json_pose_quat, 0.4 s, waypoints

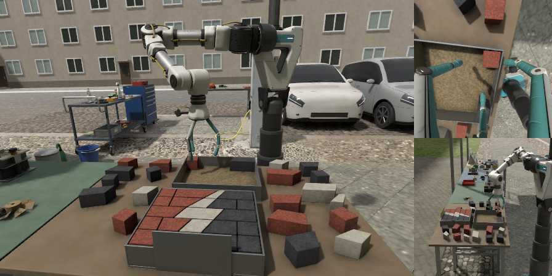R 190 -450 85, 1 0 -100, -68 73 0, 111, tips 0 -62 199, 55 32 199, -52 30 199. Base. Camera 1026 -658 404, -92 26 -28, 28 96 -2
{"arm": {"position": [0.190, -0.450, 0.085], "rotation": [0.002, -0.368, 0.930, -0.001], "gripper": 0.111, "thumb": [0.000, -0.062, 0.199], "index": [0.055, 0.032, 0.199], "middle": [-0.052, 0.030, 0.199]}, "base": [0.000, 0.000, 0.000]}

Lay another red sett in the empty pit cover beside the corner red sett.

{"arm": {"position": [0.315, -0.322, 0.086], "rotation": [0.002, -0.573, 0.819, -0.001], "gripper": 0.115, "thumb": [0.000, -0.064, 0.199], "middle": [-0.055, 0.032, 0.199]}}
